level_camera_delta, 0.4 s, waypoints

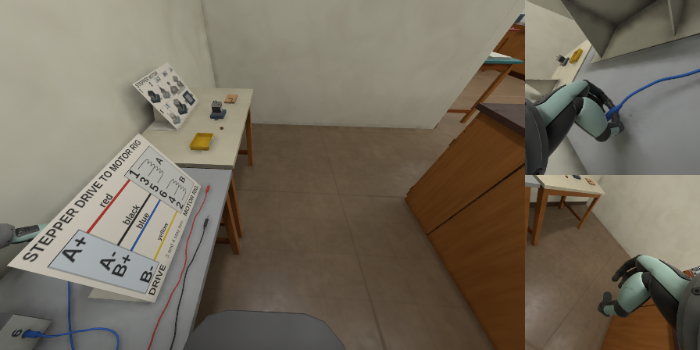R 456 265 125, 0 100 0, 4 0 100, 14, tips 14 21 91, 14 58 92, 5 37 62. L -644 566 254, 0 100 0, -60 0 -80, 1, tips 15 -28 90, 16 -47 91, 5 -37 55. Base. Camera 599, 0 71 70, 100 0 0

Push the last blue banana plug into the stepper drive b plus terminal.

R500500500500500500501t500500500m500499500 L526421472501499499499t501492496i501507496m500499498
